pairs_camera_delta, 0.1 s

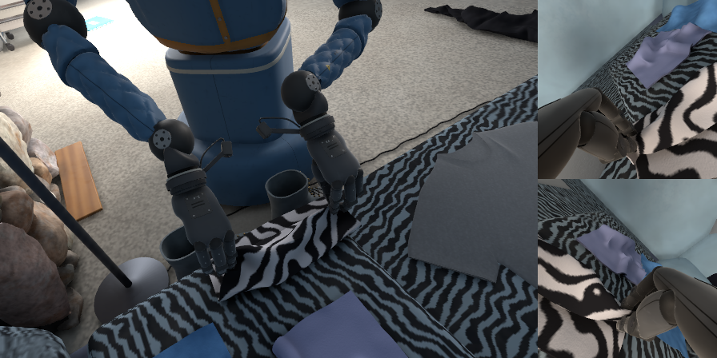R -78 141 556, 10 83 54, 44 45 -78, 1, tips 16 37 125, 24 55 126, 6 53 127, -13 48 121. L 126 48 614, 18 77 61, -47 -48 74, 0, tips 15 -37 124, 24 -52 125, 6 -52 126, -13 -48 121. Camera 826, -12 -70 -70

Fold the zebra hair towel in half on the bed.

R: position x=+0 y=+0 z=+0 grip=-1 thumb thumb_x=+6 thumb_y=+38 thumb_z=-19 index index_x=-2 index_y=-22 index_z=-11 middle middle_x=+0 middle_y=-15 middle_z=-8 ring ring_x=+0 ring_y=+0 ring_z=+0 | L: thumb thumb_x=+7 thumb_y=-35 thumb_z=-17 index index_x=-2 index_y=+23 index_z=-11 middle middle_x=+0 middle_y=+13 middle_z=-7 ring ring_x=-1 ring_y=-1 ring_z=+0
